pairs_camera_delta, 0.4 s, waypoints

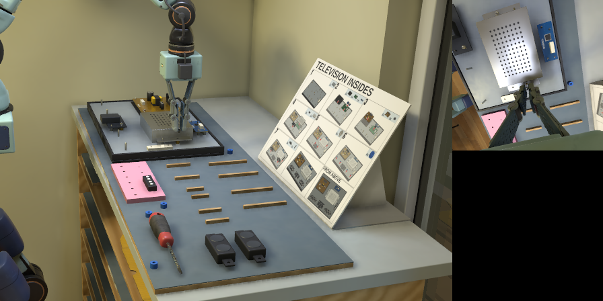R -121 -71 1755, -5 93 35, 95 -6 31, 8. Base. Camera 644, 4 -94 -35

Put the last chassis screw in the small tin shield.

position x=-1 y=+13 z=+5 rotation rx=+0.3 ry=+0.2 rz=-0.2 grip=-2 | base forward=+0 left=+0 turn_left=+0.0
